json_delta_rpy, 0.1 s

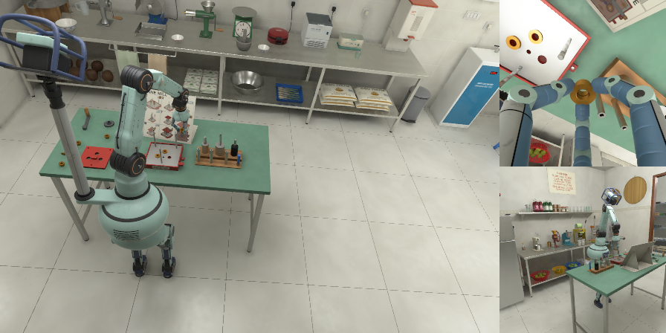R 368 -196 195, 1 -1 -100, 7 -100 1, 23, tips 0 -20 146, 17 10 146, -17 9 146. Base. Camera -1055 -401 1437, 68 -11 -73, -3 -99 11

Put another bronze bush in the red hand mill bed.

{"arm": {"position": {"x": -15.2, "y": 18.4, "z": -9.8}, "rotation": {"roll": 0.0, "pitch": -0.1, "yaw": 0.7}, "grip": 0.06}}
